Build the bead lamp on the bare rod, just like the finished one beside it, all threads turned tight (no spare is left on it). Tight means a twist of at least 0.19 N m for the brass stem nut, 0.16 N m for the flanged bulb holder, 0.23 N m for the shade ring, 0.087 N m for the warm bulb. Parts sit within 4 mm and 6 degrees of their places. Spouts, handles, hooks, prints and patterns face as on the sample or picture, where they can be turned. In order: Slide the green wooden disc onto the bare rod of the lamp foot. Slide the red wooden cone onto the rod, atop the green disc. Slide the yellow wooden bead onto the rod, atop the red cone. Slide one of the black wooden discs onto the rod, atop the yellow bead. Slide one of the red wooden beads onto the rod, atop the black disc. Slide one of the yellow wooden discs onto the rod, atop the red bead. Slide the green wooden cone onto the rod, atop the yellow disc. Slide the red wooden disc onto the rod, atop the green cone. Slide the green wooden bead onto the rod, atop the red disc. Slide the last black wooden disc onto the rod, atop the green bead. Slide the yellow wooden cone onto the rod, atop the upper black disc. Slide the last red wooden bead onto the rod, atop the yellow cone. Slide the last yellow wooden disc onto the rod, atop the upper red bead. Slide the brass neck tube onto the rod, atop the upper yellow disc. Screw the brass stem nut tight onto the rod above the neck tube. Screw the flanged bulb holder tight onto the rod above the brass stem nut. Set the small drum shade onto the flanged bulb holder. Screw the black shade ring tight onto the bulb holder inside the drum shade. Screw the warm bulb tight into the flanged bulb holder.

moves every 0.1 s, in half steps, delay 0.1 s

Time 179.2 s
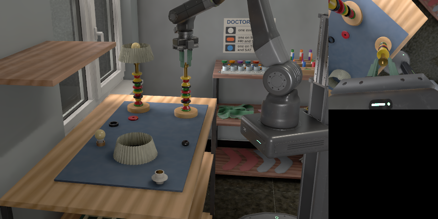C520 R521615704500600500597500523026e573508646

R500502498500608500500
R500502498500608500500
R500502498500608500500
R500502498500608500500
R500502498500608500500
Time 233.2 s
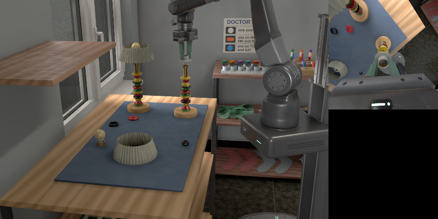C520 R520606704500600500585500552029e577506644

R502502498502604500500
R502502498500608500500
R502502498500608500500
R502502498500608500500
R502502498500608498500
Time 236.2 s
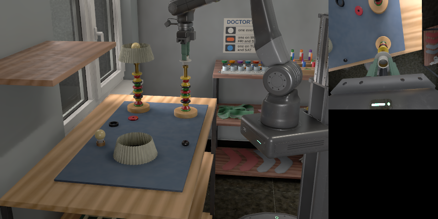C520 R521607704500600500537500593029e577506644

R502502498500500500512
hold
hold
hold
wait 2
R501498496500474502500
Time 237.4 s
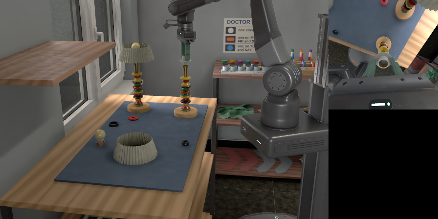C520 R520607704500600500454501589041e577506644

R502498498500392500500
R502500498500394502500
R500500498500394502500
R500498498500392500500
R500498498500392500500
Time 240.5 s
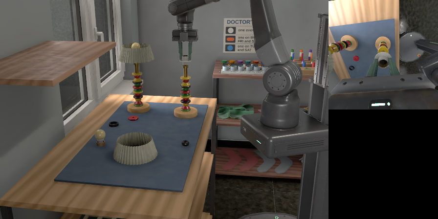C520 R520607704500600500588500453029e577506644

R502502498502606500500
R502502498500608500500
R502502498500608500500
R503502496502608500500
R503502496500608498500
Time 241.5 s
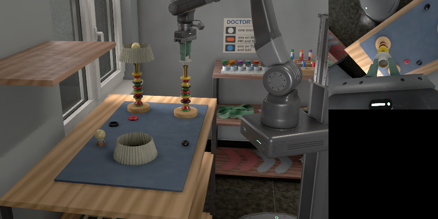C520 R520607704499600500423500436029e577506644

R503502496500608498500
R503502496498608498500
R503502496498608500500
R503502496498608500500
R503502496498608500500
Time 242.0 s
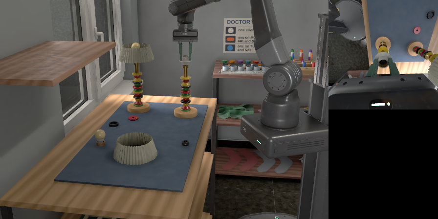C520 R520607704500600500409499542029e577506643

R503502496498608500500
R503502496498608500500
R503502496498608500500
R503502496498608500500
R503502496498608500500
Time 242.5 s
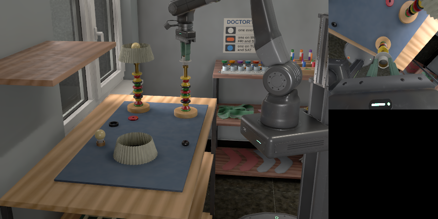C520 R520607704500600501479500598029e577506643

R503502496498608500500
R503502496498582500500
R503502496500540500500
hold
hold
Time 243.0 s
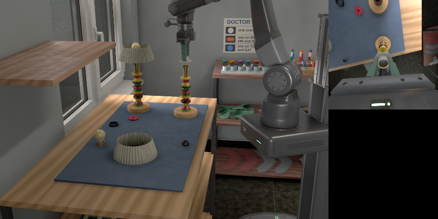C520 R520607704500600500537499593029e577506644

R502502498498500500512
hold
hold
hold
R500498498500492502500
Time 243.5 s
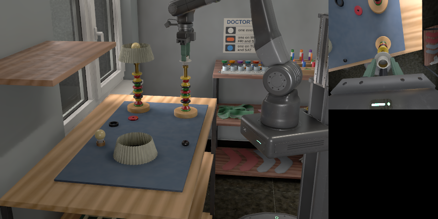C520 R521607704501600500537500593041e576506644

R501498496500454502500
R503496496500414500500
R502496498500398500500
R500498498500396500500
R500498498500394500500
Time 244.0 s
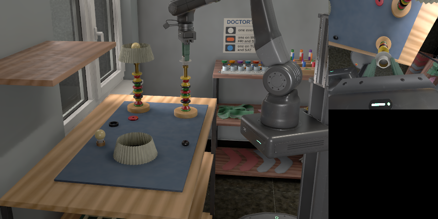C520 R521607704500600500464500593041e577506644

R500498498500394500500
R502498498500394502500
R502500498500394502500
R502500498500396500500
R500498498500396500500
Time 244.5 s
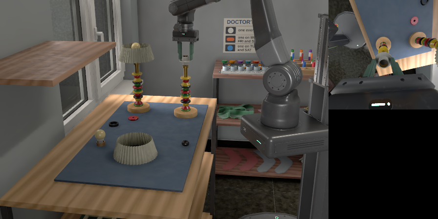C520 R521607704500600500402500519041e577506644

R500498498500394500500
R502498498500394500500
R502498498500394500500
R500498498500394500500
R500500498500394500500
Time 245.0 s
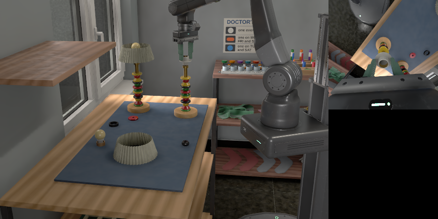C520 R521607704500600500432500427041e577506644

R500500498500402500500
R502500498500440502500
R502498498500480502500
hold
R500498498502500500482
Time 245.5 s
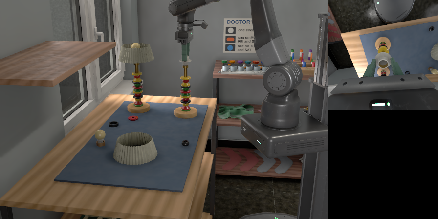C520 R521607704500600500472499404041e577506644

hold
hold
hold
hold
R502502498500500500492
R502506498500506500500
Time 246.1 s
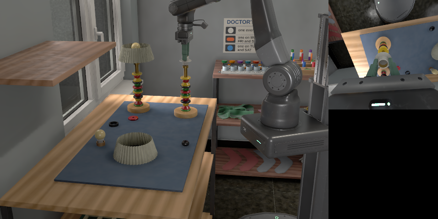C520 R521607704499600500473500404029e577506644

R502508498500538498500
R502508498500570498500
R502508498500584500500
R502510498500586500500
R500510498498578500500
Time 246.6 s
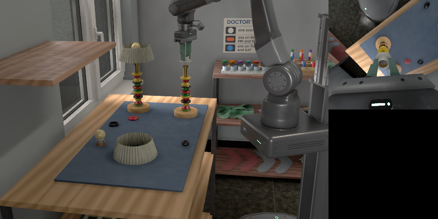C520 R521607704500600500425500434029e577506644

R500512498498568500500
R501512496498564500500
R503514496498564500500
R503514496498564500500
R501514496498566500500
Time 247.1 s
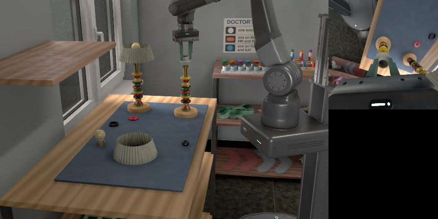C520 R521607704500600500401500484029e577506644

R501514496498566500500
R500514498498560500500
R500514498498540500500
hold
hold
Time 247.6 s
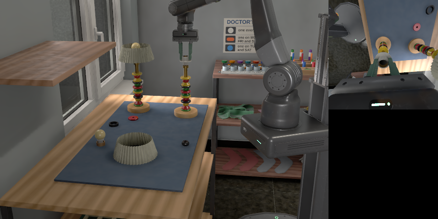C520 R521607704500600500402500521029e576506644

R503506496
R503500496498508500514
hold
hold
hold
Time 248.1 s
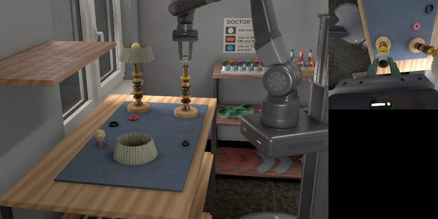C520 R521607704500600500403500523043e577506644

R500498498500502500500
hold
hold
R500482498
R499470494500498500519
R493482468500492500500
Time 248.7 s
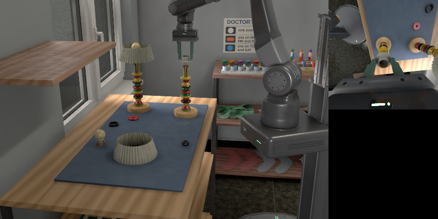C520 R520605704500600500403500524043e578506643

R486502441500486500500
R475516419500482500500
R469524406500480500500
R464530401500478500500
R462534402500478502500
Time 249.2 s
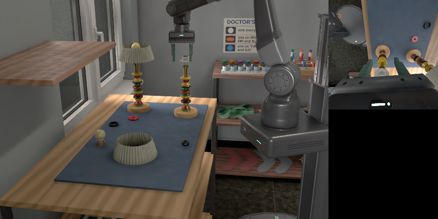C520 R514607685501600500400501509062e578504635

R459536406500478502500
R459538408498476500500
R456540409498476500500
R456542411500476502500
R454544413500474502500
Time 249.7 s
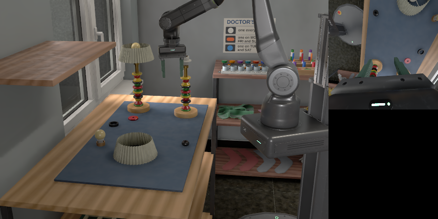C520 R502618659500600500401500486062e570506628

R452546415500472500500
R449548416498472500500
R451548419498472502500
R451550421500472502500
R451550421500472502500
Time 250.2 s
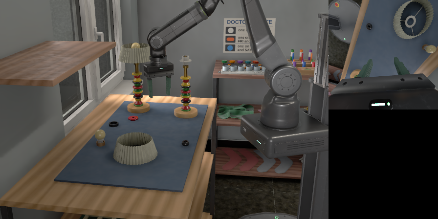C520 R487633634500600500409500458062e555513619

R451552421498472500500
R451550421498472500500
R451550421500472502500
R454548421500474502500
R460544424500478502500
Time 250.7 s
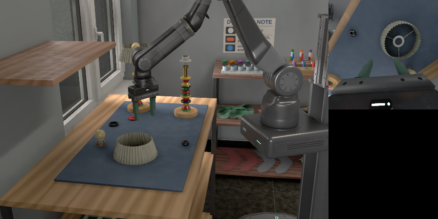C520 R473648611500600500424501436062e539525608

R467538434500482502500
R478524452498486500500
R489514472498492500500
R496506489
hold
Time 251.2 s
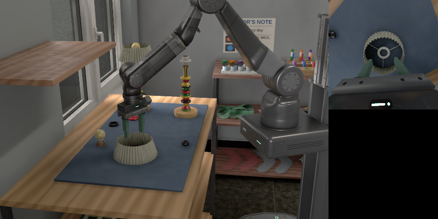C520 R467654600500600500431500428062e534531601

hold
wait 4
R502498502
hold
hold
R502498500
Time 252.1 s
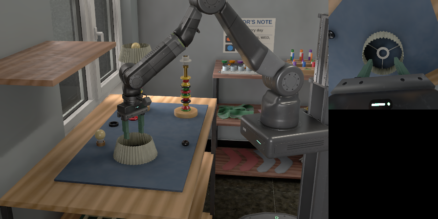C520 R467654600500600500431500428062e534531601

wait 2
R502506500500504500500
R502516500500510500500
R504536501500514500500
R504554501500518500500
R504562501500514500500
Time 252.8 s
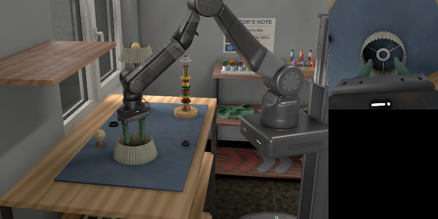C520 R467664600501600500423500436062e530535600

R502556500
R502540500500502502500
R502522500
R502508500
hold
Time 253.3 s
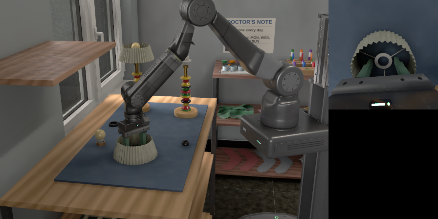C520 R467672600500600500422500438062e525541599

hold
R502498500500500500497
R502498500500500500496
hold
R502498500500500500497
hold
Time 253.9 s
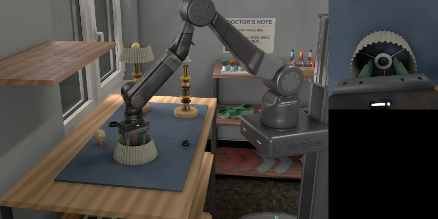C520 R467672600500600500422500438055e525541599

R502498500500500500497
hold
R502500500500500500497
hold
R500500500500500500497
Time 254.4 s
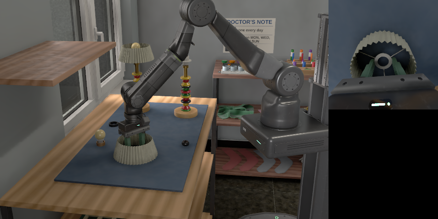C520 R467672600500600500422500438049e525541599

hold
hold
R502500500500500500496
R502500500500500500508
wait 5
R508490512500492500500
R514478525500486500500
R523454546500480500500
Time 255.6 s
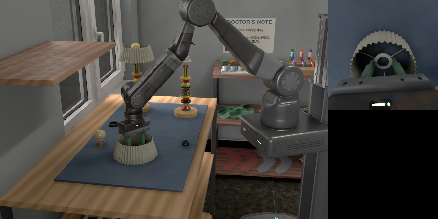C520 R468670602500600500424500434049e527539601

R530434564500478500500
R535426571500478500500
R533424568500478500500
R531422566502478500500
R531420566502480498500
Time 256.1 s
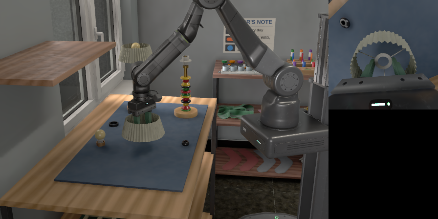C520 R476652619500600499440499420049e540524613

R529420566500480500500
R530420564500480500500
R532420564500480500500
R532420564500480498500
R531420566502480498500
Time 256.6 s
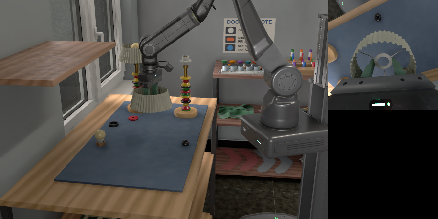C520 R485628639500600499458499409049e556512622

R531422568502480500500
R535426569500478500500
R539430571500478500500
R538434575502478500500
R540438578502478500500
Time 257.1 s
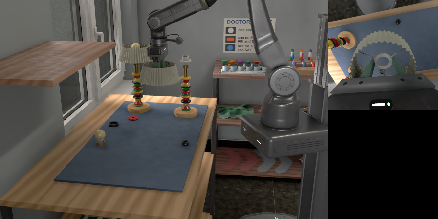C520 R495608659500600500478500402049e571506628

R543446580500478498500
R547454583500476498500
R548464587500476500500
R552474588502476500500
R554486590502478500500
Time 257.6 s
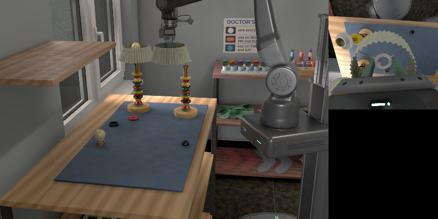C520 R506597680500600499498499400049e578504634

R554496588502478500500
R551506580500480498500
R543510568500484498500
R530510548502490500500
R520506528502494500500
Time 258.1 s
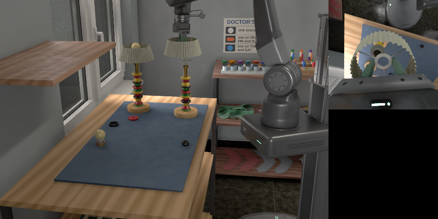C520 R519598703500600499516499401049e579505642

R510502510
hold
hold
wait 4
R501500496
hold
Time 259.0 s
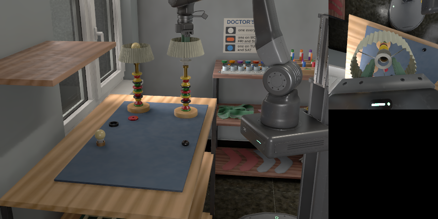C520 R521599705500600500518500402049e579505642

hold
R500498498
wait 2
R501502496500500498500
R501504496501500494500
R498510498502500486500
R496514497505500483500
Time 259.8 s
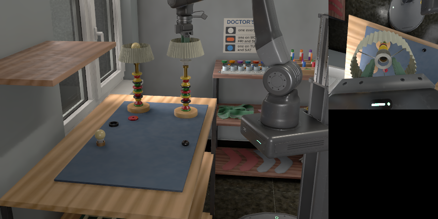C520 R520599705504600500518500402049e577506643

R497514495504500487500
R499510496502500490500
R501508496
R502510498
R508508499
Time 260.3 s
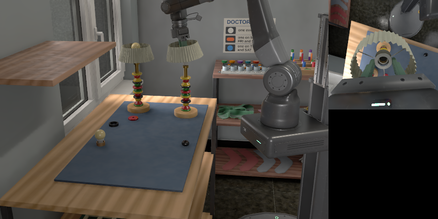C520 R519603704514599502518500402049e572508644

R510504500
R508502499499500508500
R502500498497500516500
R502500498497500518500
R500502498497500516500
